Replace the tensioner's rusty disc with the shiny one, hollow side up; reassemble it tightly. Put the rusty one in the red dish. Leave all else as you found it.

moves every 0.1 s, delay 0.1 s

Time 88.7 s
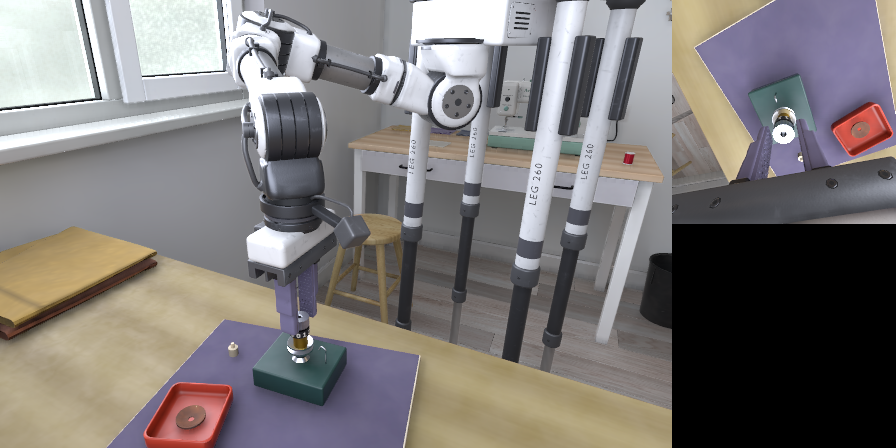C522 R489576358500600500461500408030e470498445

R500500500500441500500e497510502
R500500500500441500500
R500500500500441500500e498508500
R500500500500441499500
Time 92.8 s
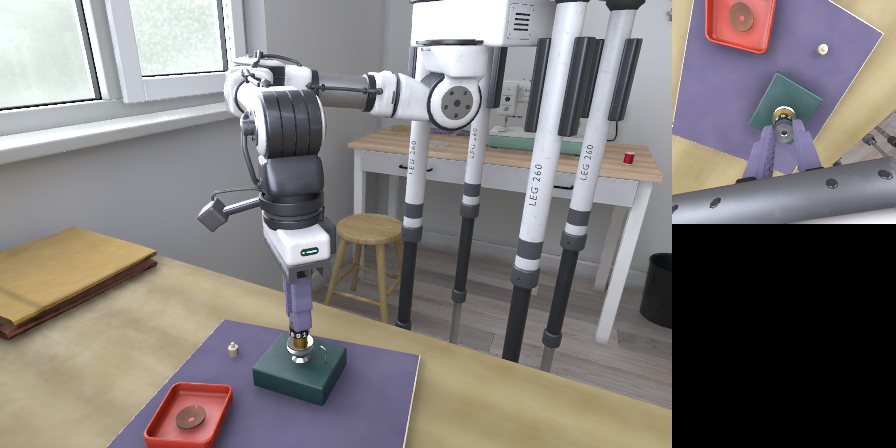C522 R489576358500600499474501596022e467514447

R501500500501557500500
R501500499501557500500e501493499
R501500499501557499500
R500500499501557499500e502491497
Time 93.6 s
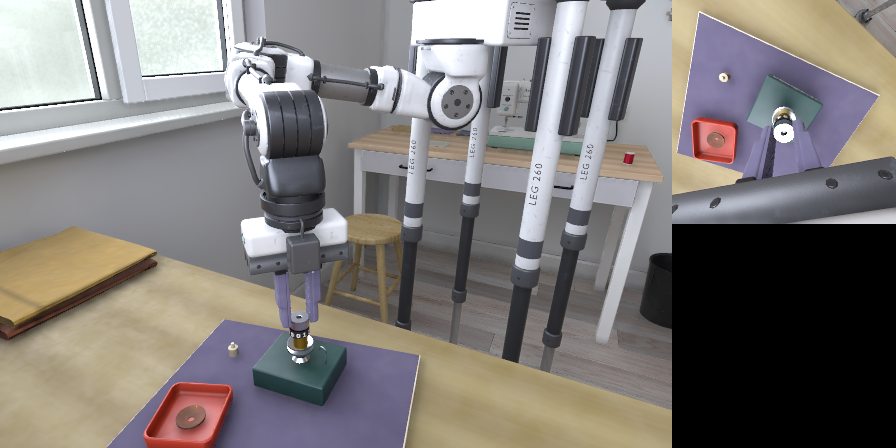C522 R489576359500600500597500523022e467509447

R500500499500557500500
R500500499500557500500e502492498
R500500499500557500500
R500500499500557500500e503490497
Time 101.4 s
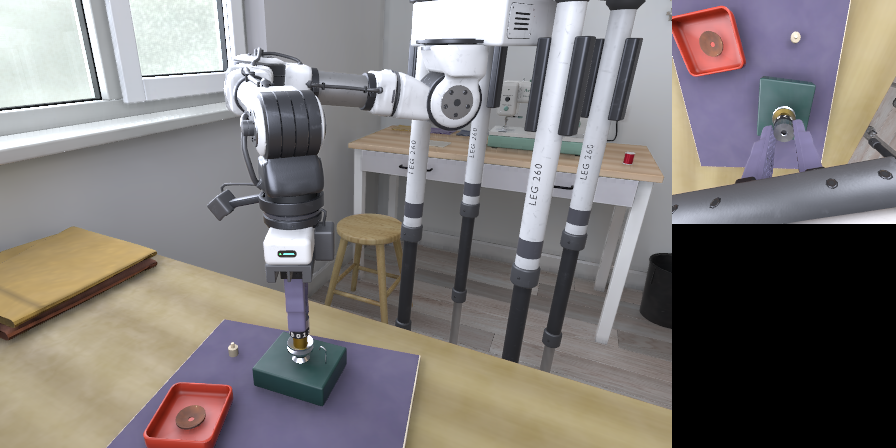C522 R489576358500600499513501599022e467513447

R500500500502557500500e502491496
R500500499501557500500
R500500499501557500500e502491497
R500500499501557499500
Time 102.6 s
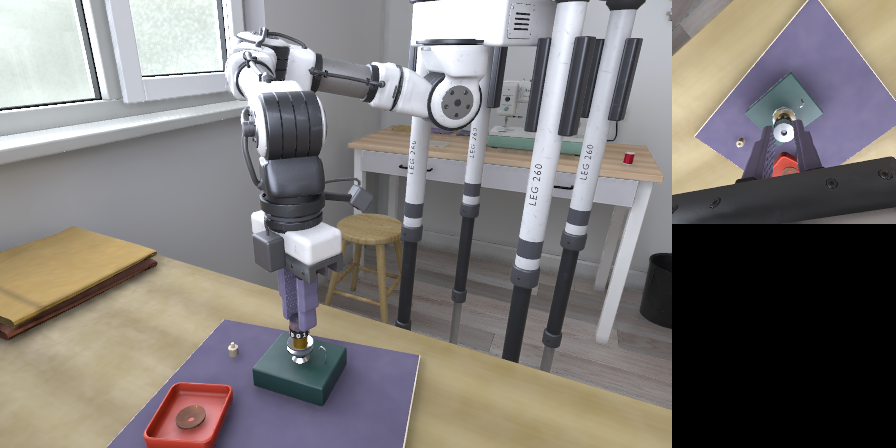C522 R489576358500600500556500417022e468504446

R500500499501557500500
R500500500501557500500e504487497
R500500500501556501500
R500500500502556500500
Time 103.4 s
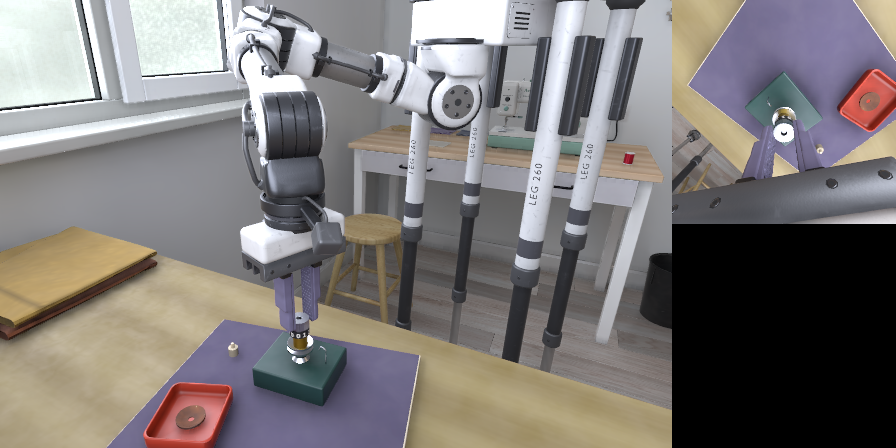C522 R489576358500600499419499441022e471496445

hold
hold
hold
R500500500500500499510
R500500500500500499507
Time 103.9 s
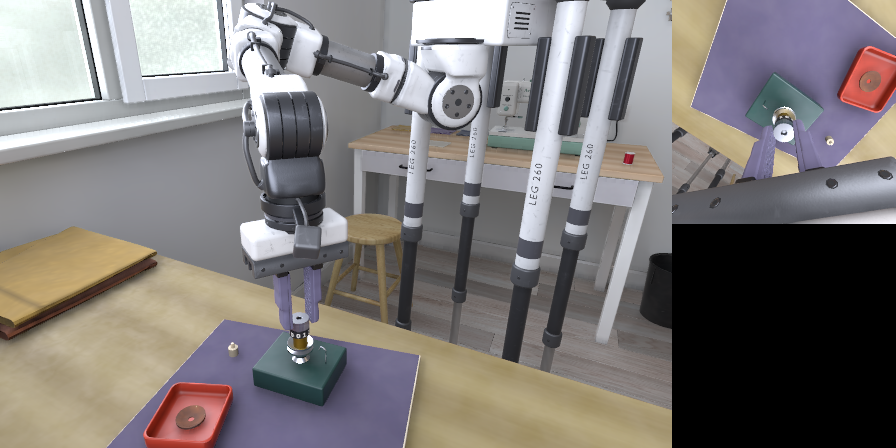C522 R489576358500600500410499456022e471495445

hold
hold
R500500500501500500500
hold
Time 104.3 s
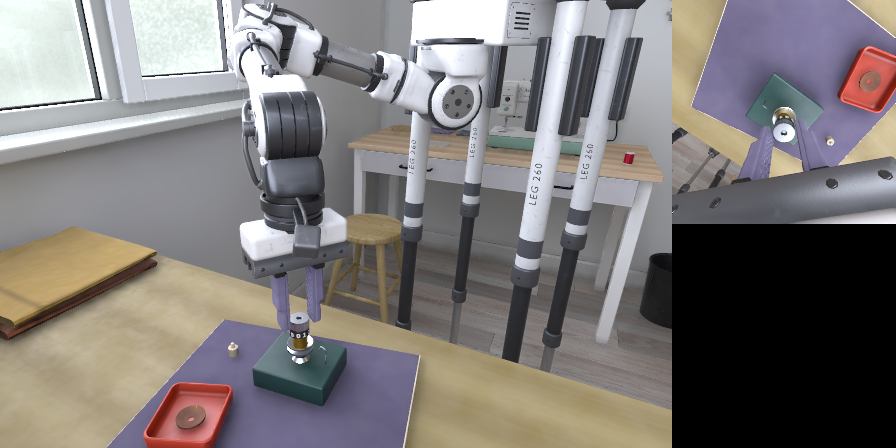C522 R489576358500600499410500456029e471495445

R501500500500494500500
R500500500500483500500e500500501
R500500500500468500500
R500500500500454500500e497509501
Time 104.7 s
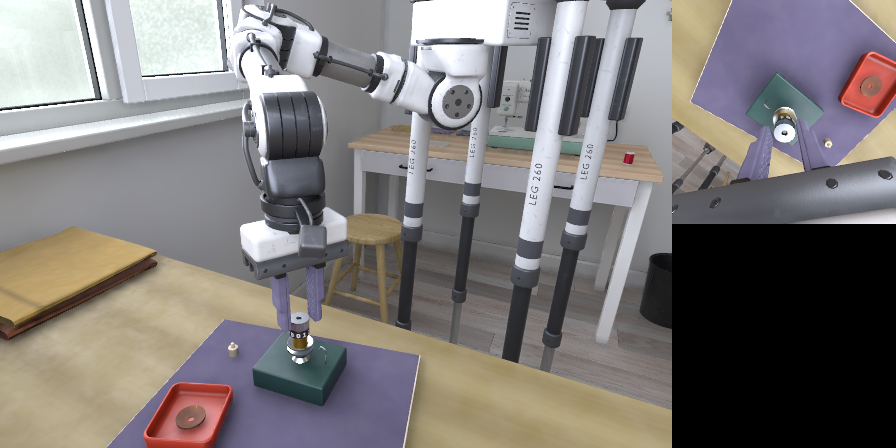C522 R489576358500600500415500447029e471495445

R500500500499445499500
R500501500499442499500e496511503
R500500500500442500500
R500500500500442500500e498508500
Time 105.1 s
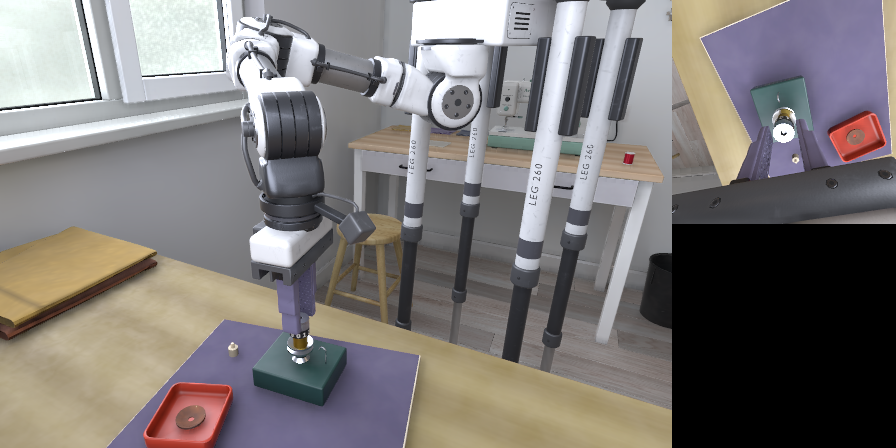C522 R489576358501600500471500404029e469500446

R500500500499442500500
R499500500499442500500e497510503
R500500500499442500500
R500500500500442500500e499506499
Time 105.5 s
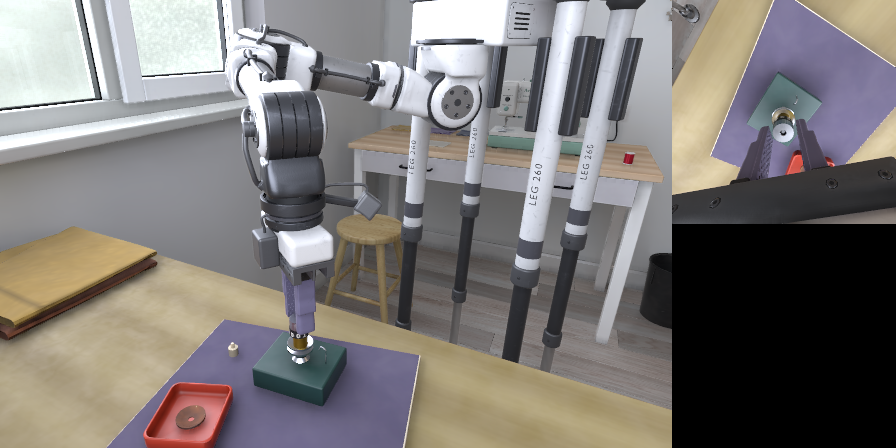C522 R489576358500600500550500413029e468504446

R500500500500442500500
R500500500500442500500e499506500
R500500501500442500500
R500500500499442500500e499506500
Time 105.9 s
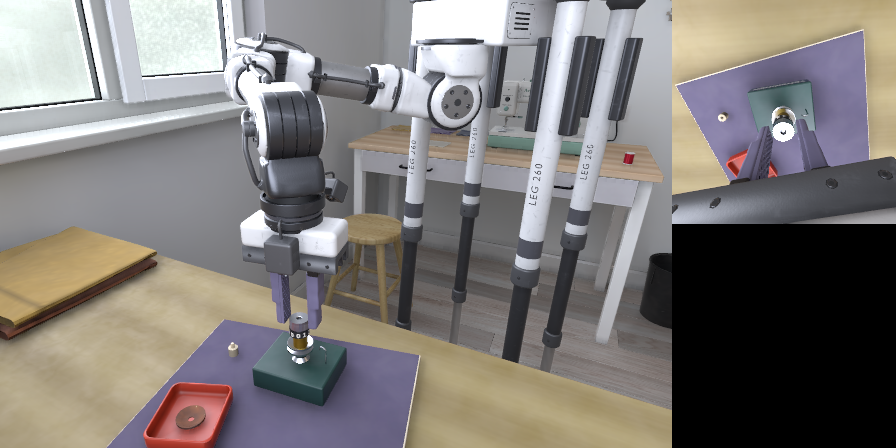C522 R489576358500600500597500477029e468507446

R500500500499442500500
R500500500500442500500e499506500
R500500500500442500500
R500500499499442500500e499505501
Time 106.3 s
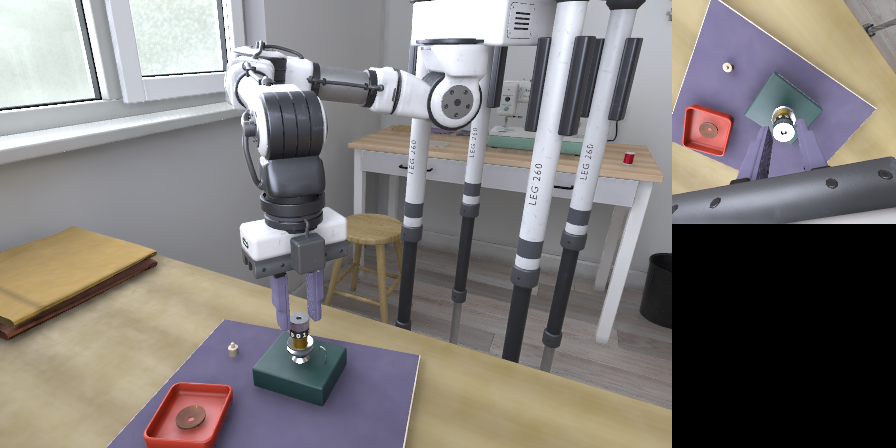C522 R489576358500600500583500555029e467510447

R500500500499442500500
R500500500500441500500e500503499
R500500500500441500500
R500500500500442500500e500503499
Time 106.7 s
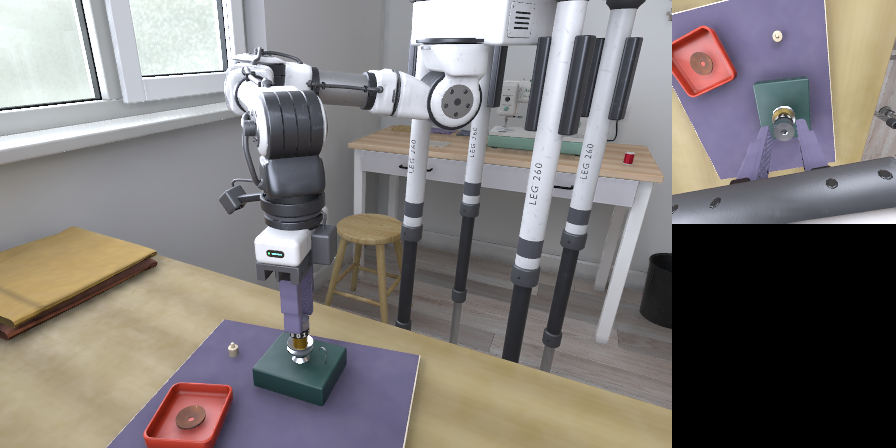C522 R489576358500600500516500599029e467513447

R500500500499442500500
R500500500499442500500e500502500
R500500500500442499500
R500500500500442500500e500502499
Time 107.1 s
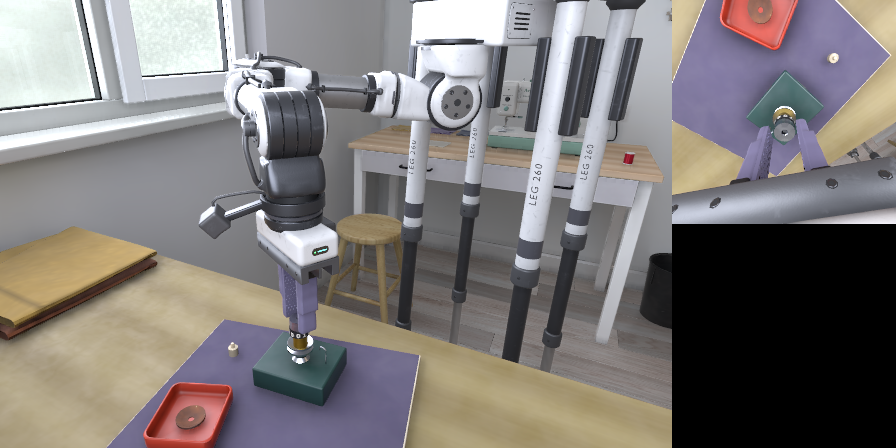C522 R489576358500600500439500579029e467515447

R500500500499448500500
R500500500499459500500
R500500500500474500471
R500500500500488500500
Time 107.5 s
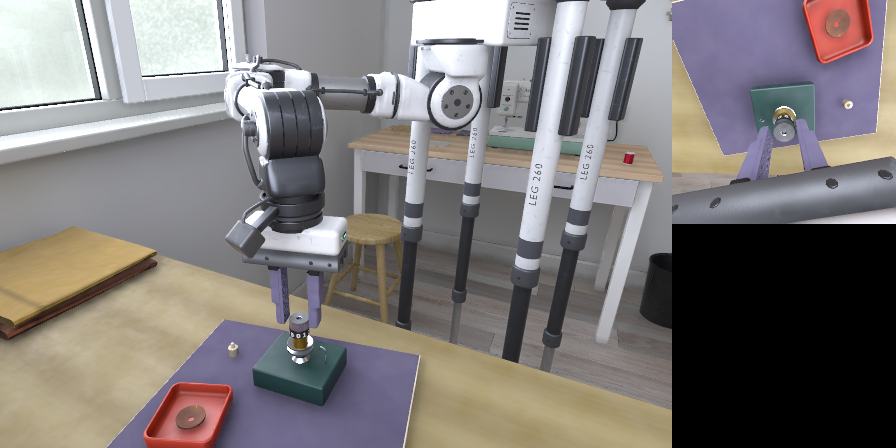C522 R489576358500600500402500519029e466516447

hold
hold
R500500500500500500500
hold
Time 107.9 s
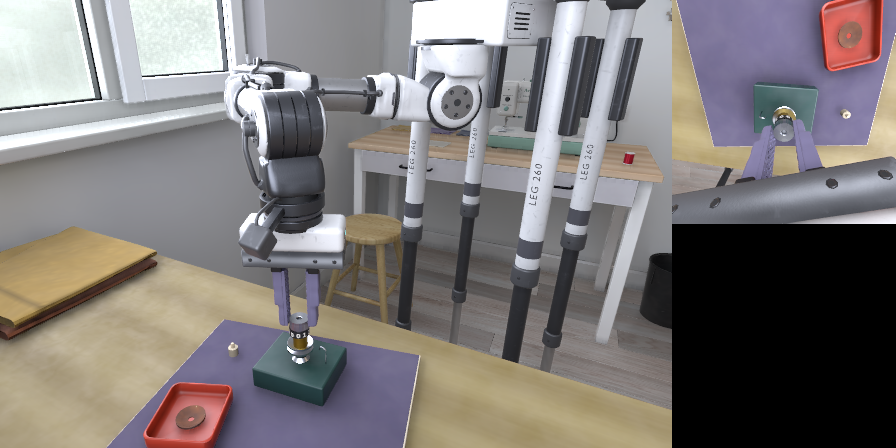C522 R489576358500600500400500509022e466517447

R500500500500507500500e500496501
R500500500500521500500
R500501500501536500500
R500501500501549500500e500497501
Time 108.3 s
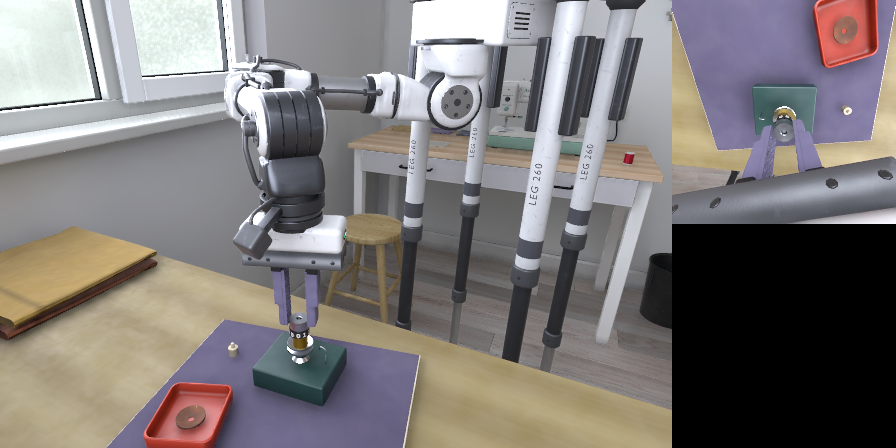C522 R489576358500600500402500521022e466516447

R500501500501556500500
R500501500501559500500e501493499
R500501500501559500500
R500502500501559500500e501494498
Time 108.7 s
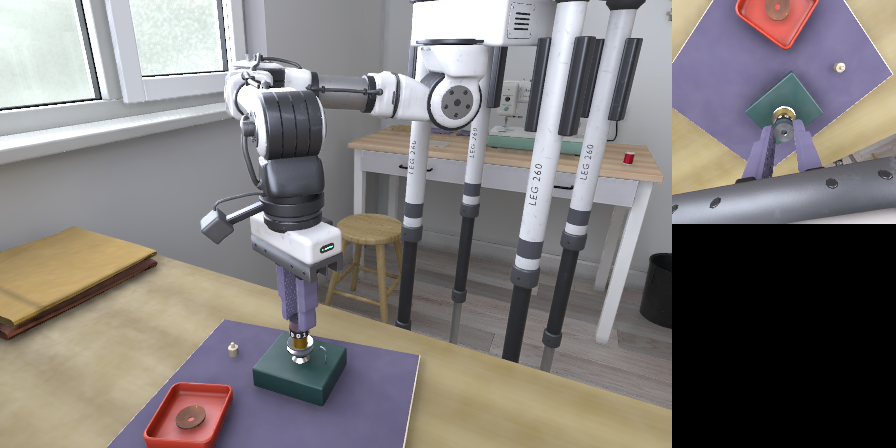C522 R489576358500600500442500581022e467515447

R500502500501559500500
R500502500501559500500e501495498
R500502500502559500500
R500502500502559500500e501495498
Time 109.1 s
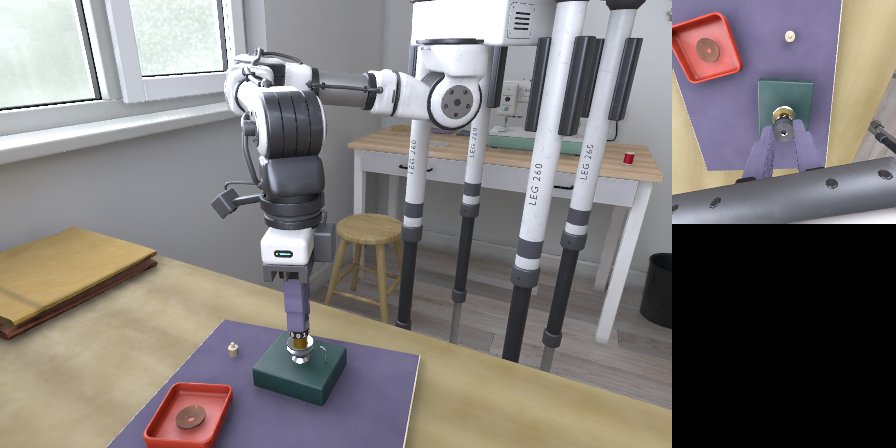C522 R489576358500600499521501598022e467513447

R500503500502559499500e501495498
R500503500502560499500
R500503499501560499500e501495498
R500503499501559499500
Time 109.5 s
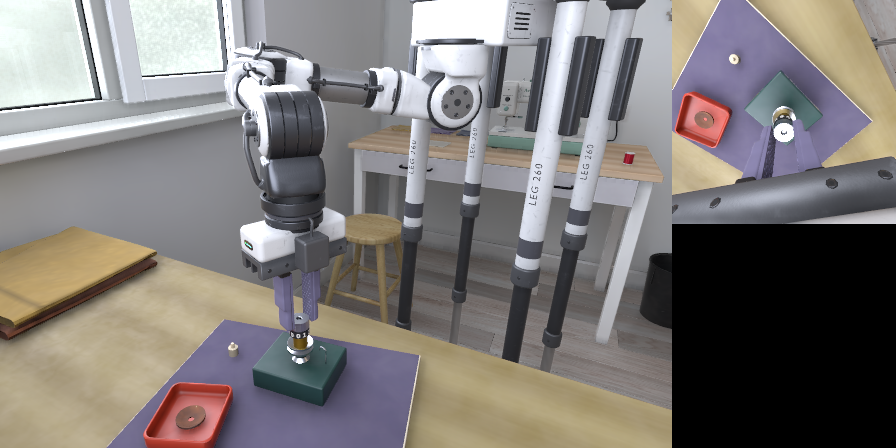C522 R489576358499600499587501550022e467511447

R500503499501559499500e502492497
R500503499501559499500
R500504499501559499500
R500504499500559499500e501494500
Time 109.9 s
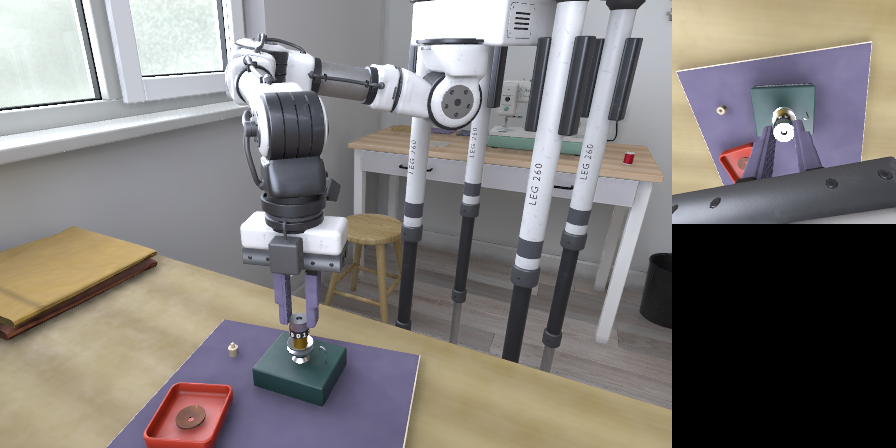C522 R489576358499600500595501470022e468507446

R500504499500560500500e502491499
R500504500500560500500e502492499
R500504500500554500500e502494498
R500504500501543500500e501496499
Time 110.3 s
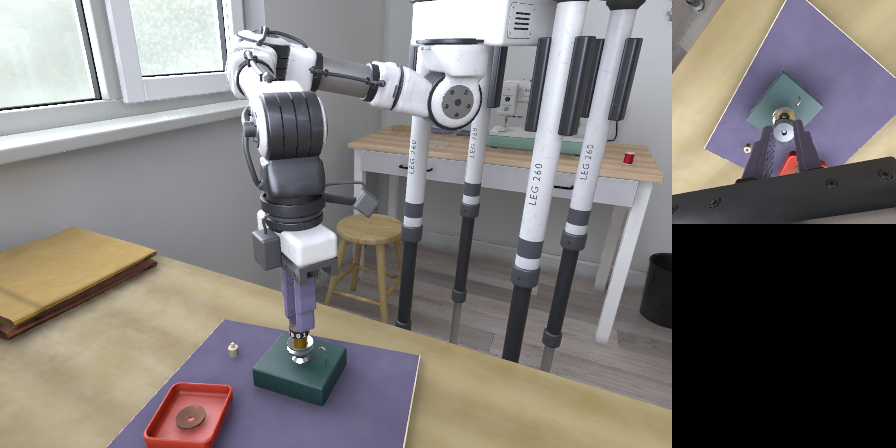C522 R489576358500600500541500409022e468504446

R500504500501532500500e501497498
R500504500501524500500e501497498
R500504500501516500500e501498498
hold
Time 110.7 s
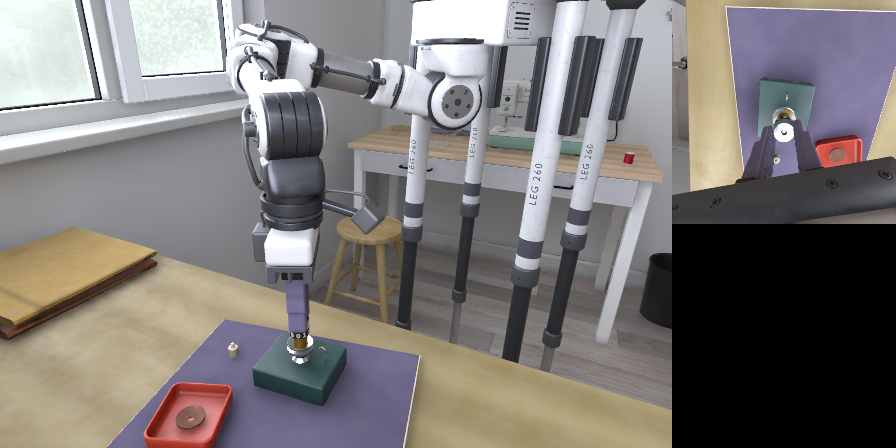C522 R489576358500600499492499400022e469502446

hold
hold
R500504500501510500500
R500504500501520500500
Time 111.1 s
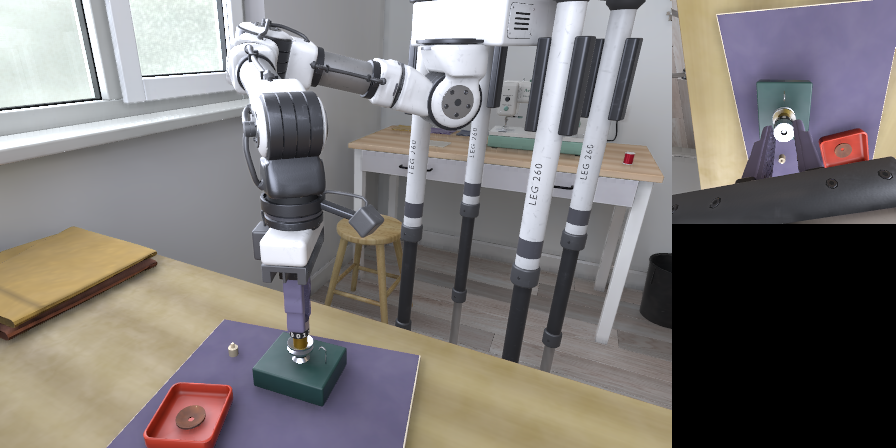C522 R489576358500600499486499401022e469501446

R500504500501522500500
R500504500501519500500e501497498
R500504500501511499500e501498498
hold
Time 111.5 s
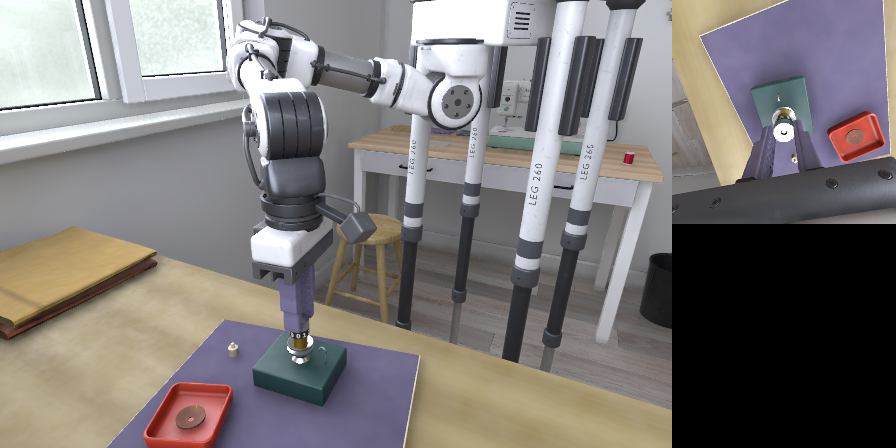C522 R489576358500600499459499409022e469501446

hold
R500504500501500500500
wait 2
R500504500501511499500
R500504500501520499500
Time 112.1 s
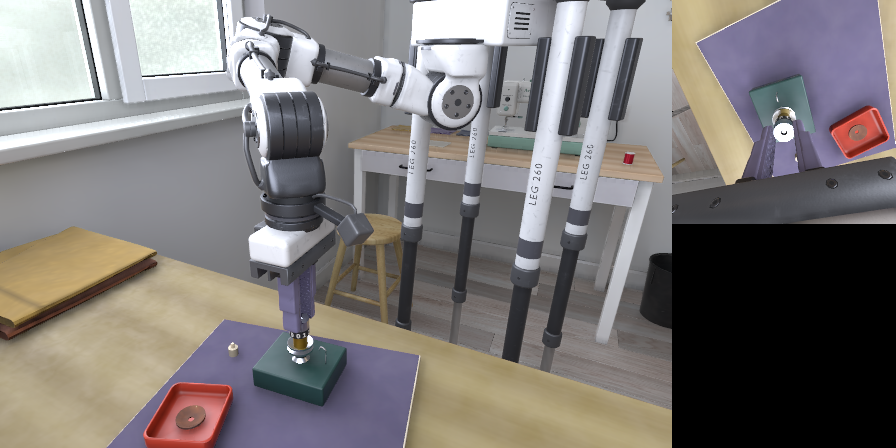C522 R489576358500600499456499410022e469500446

R500504500501523500500
R500504500501519500500e502495498
R500504500501512499500
hold
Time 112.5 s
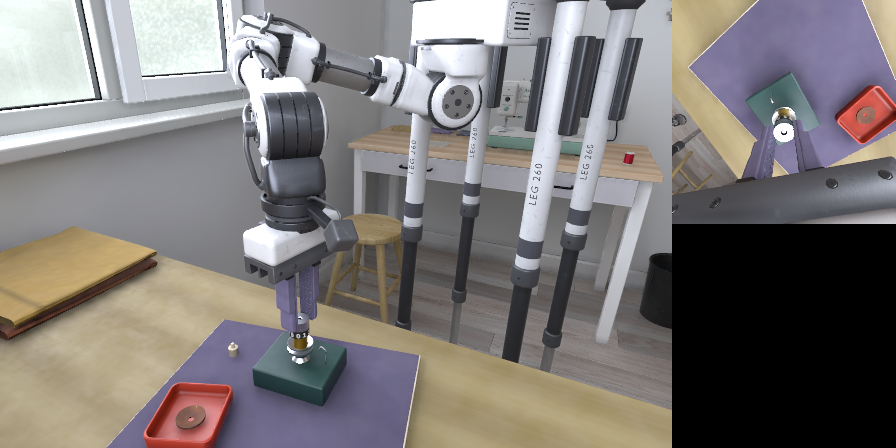C522 R489576358499600499434499425022e470499445

hold
R500504500501508500500
R500504500501515500500
R500504500501517499500
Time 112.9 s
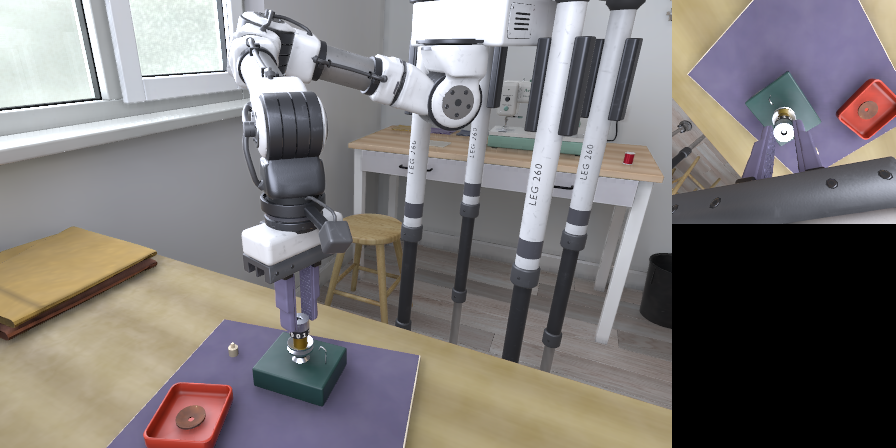C522 R489576358500600500429499430022e470498445

R500504500500514499500
R500504500500509500500
hold
hold
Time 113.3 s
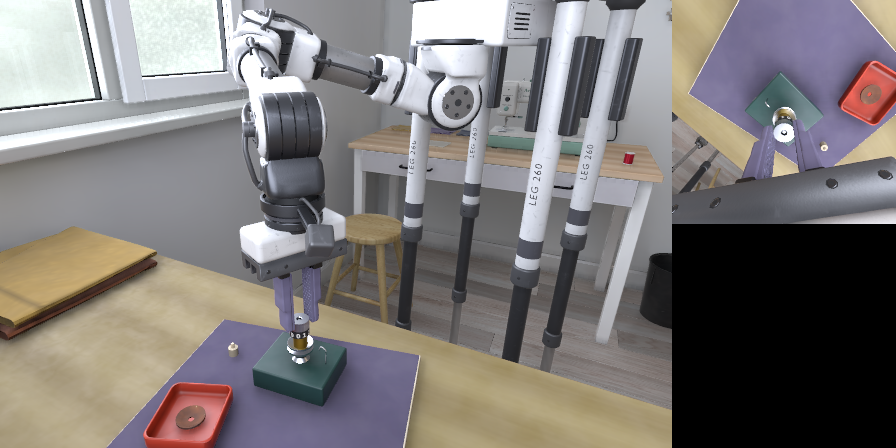C522 R489576358500600499417500444022e470497445

R500504500501505499500
R500504500501509499500
R500504500500509500500
R500504500500507500500
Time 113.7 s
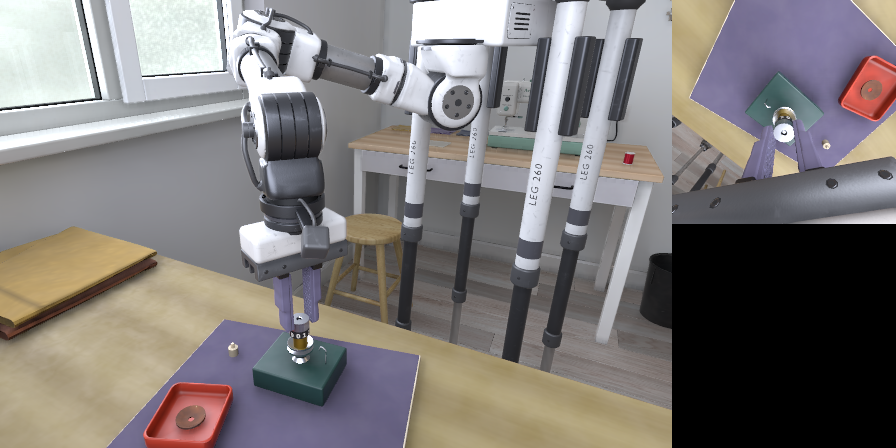C522 R489576358500600500414500449022e470497445

hold
R500504501501502500500
hold
hold
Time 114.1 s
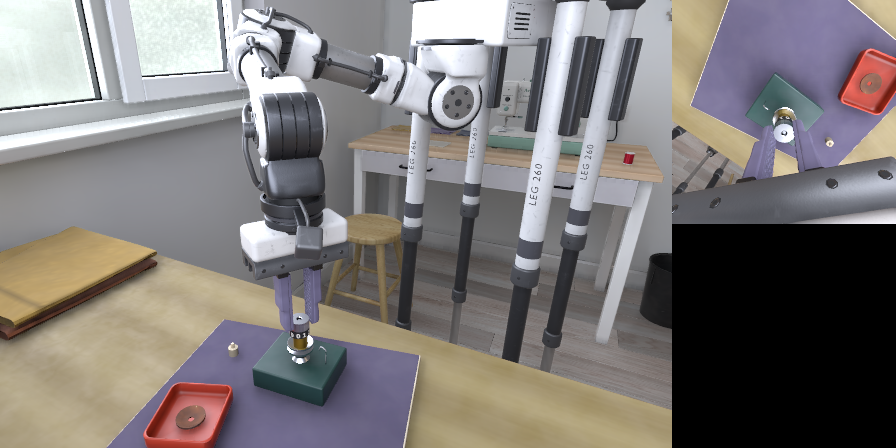C522 R489576358500600500411500454022e470497445

R500504501500501499510
R500504501500501499508
hold
R500504501501500500500
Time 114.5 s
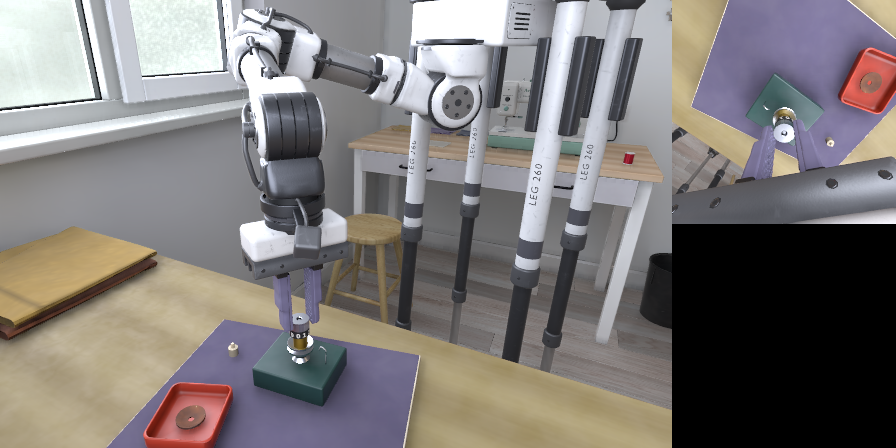C522 R489577358500600499411500455030e470497445

R500500500500498500500
R500499500500488500500e501497499
R500499500500476500500
R500499499500461500500
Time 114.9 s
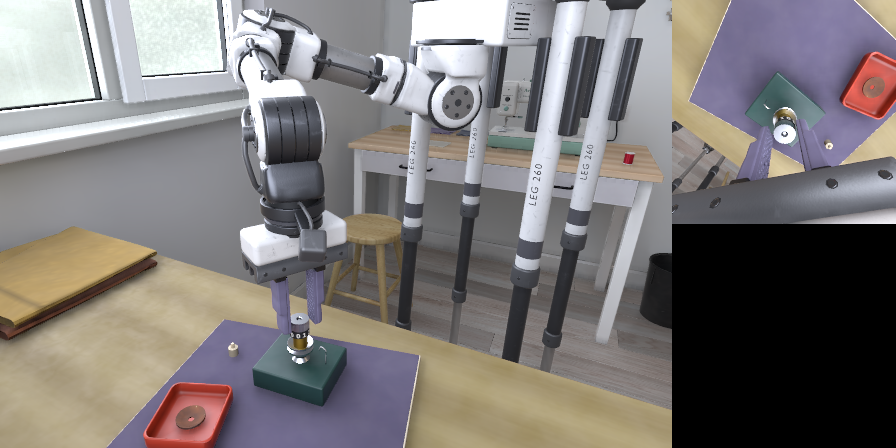C522 R489577358500600500416500446030e470497445

R500498500499450500500e497510501
R499498500499444500500
R500498500499444500500e497509502
R500499500500453500500
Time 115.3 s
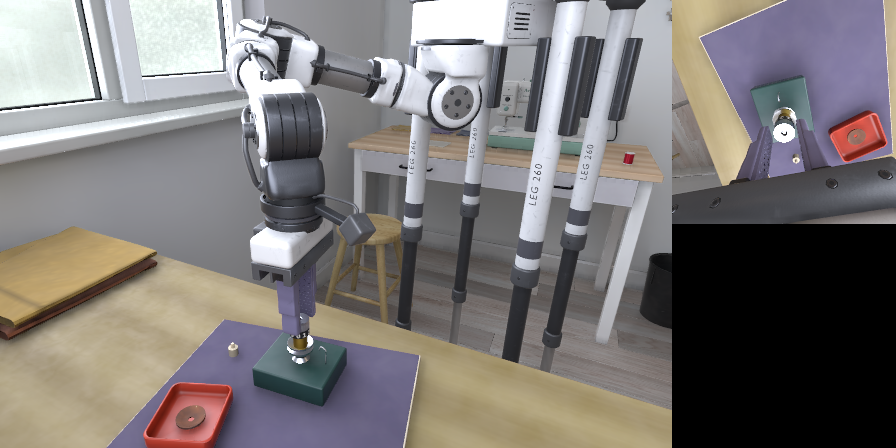C522 R489576358500600500471500404030e469500446

R500499500500466500470
R500500500500481500500
hold
hold
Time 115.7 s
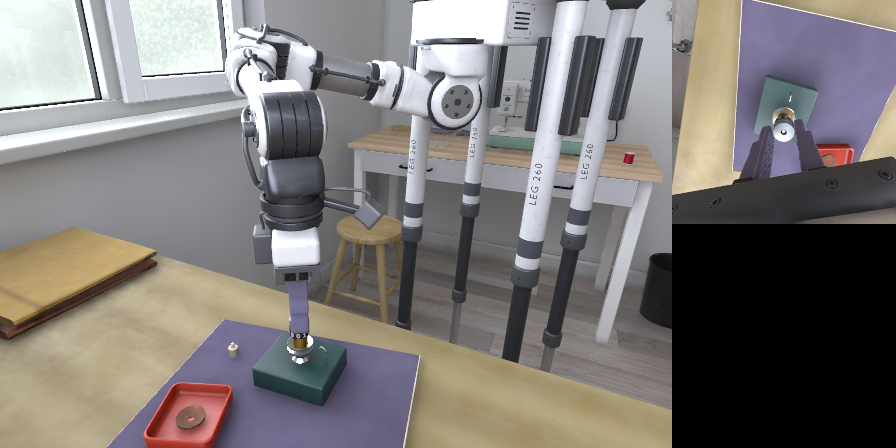C522 R489576358500600500512500401022e468503446

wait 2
R500501500500501500500
R500502500500507500500
R500504500500514500500e501497499
R500504500500517500500e501496500
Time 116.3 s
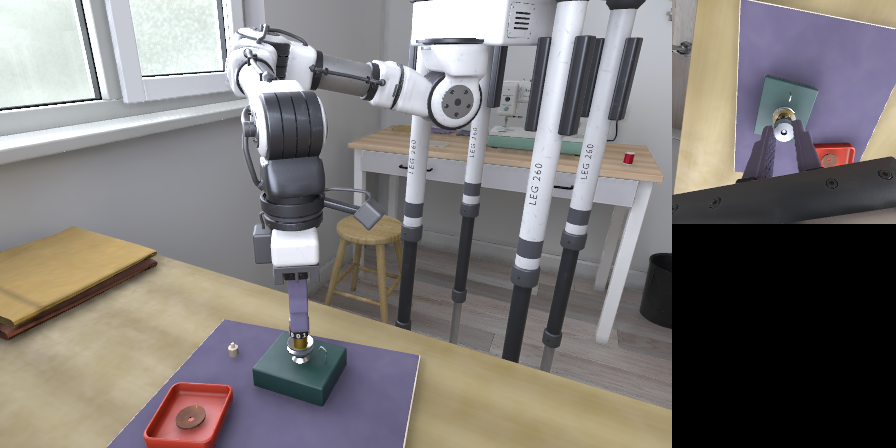C522 R489576358500600500507500400022e468503446

R500504500500515500500e501497499
R500504500501510500500
hold
hold
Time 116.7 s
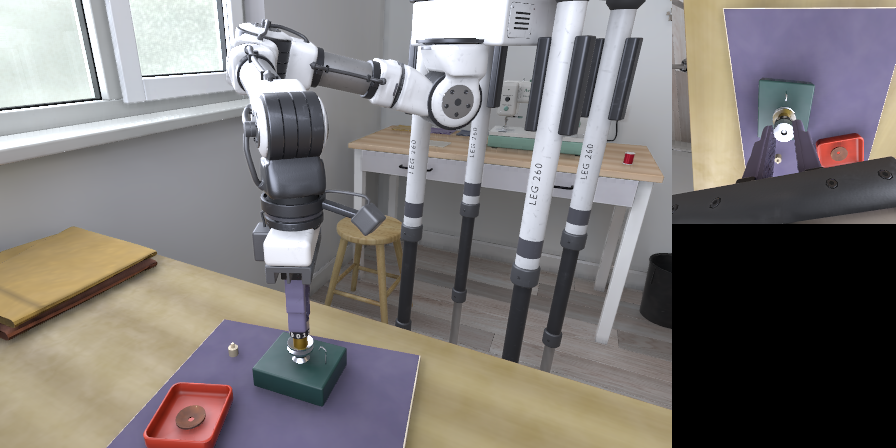C522 R489576358500600500493500400021e469502446

R500504500500503499523
hold
hold
hold
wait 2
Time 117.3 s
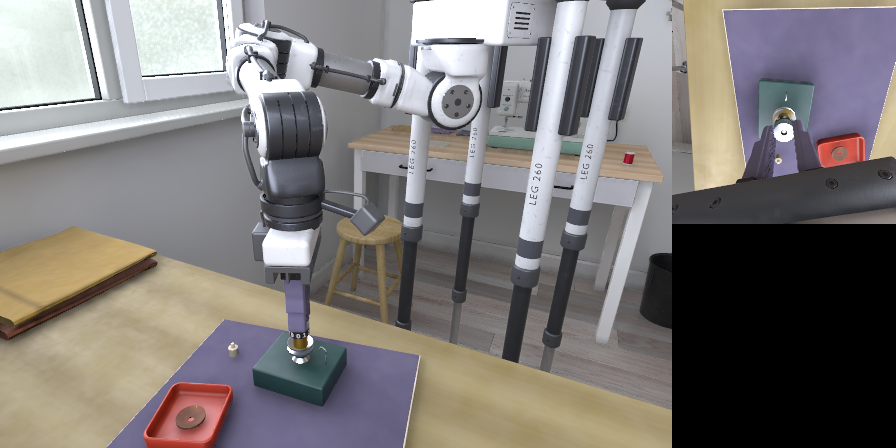C522 R489576358500600500492500400021e469502446

hold
hold
hold
hold
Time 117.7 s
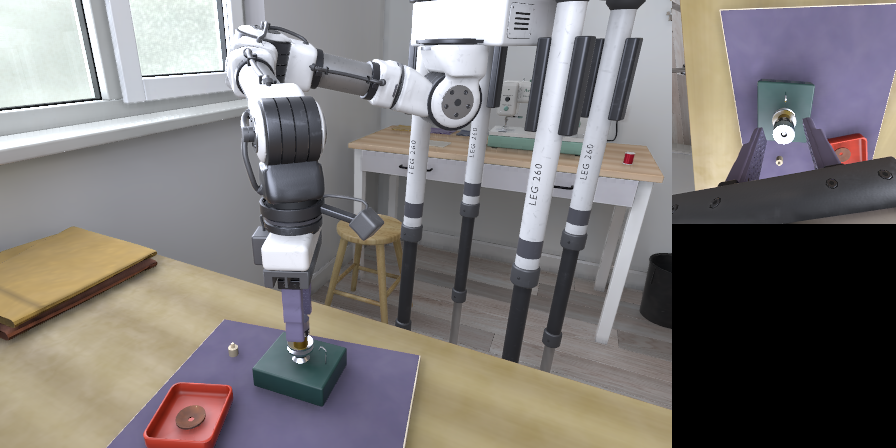C522 R489577358500600500490500400044e469502446

R500499500
R500495500
R500488500
R500475500
R500465500
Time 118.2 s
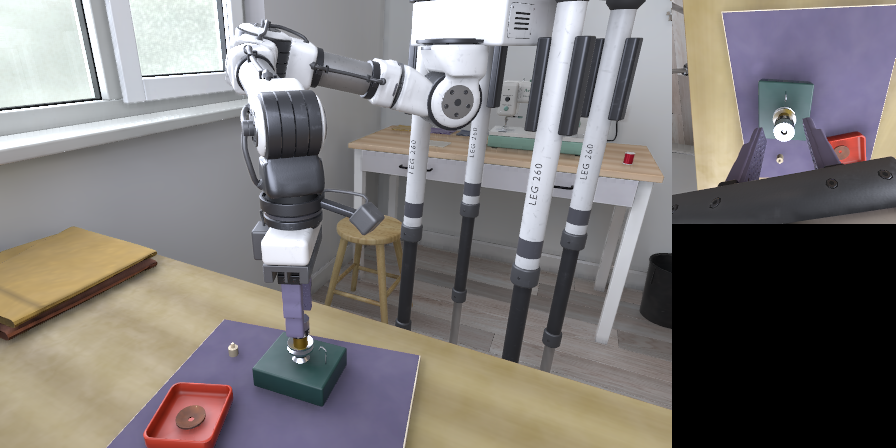C522 R489575358500600500490500401044e469501446

R500460500e506478503
R500461500e506479502
R500470500e503490501
R500481500e500499501
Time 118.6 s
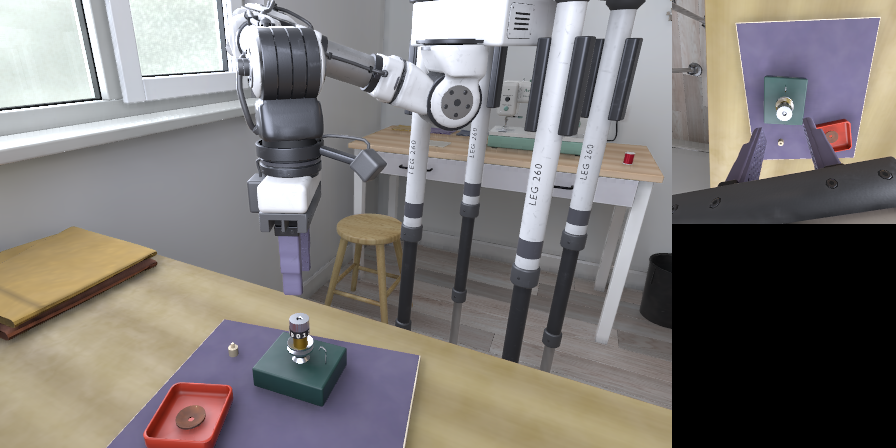C522 R489560358500600500490500401044e471494447

R499492500e500501500
Re500501500
R500500500
hold
